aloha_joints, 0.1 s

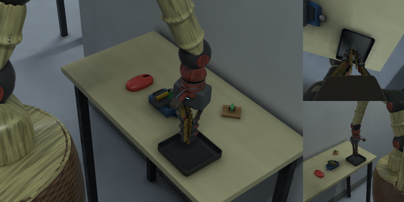R joints 30 23 38 96 0 22 -30, 474 -250 78, 0 0 -100, 1 -100 0, 6. Torso joints 337. Camera -457 -736 1063, 64 42 -64, 55 -83 0
[0.516, 0.408, 0.667, 1.667, 0.005, 0.392, -0.531, 0.04, 0.337]

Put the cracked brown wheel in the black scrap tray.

[0.517, 0.422, 0.672, 1.659, 0.006, 0.381, -0.533, 0.00, 0.337]
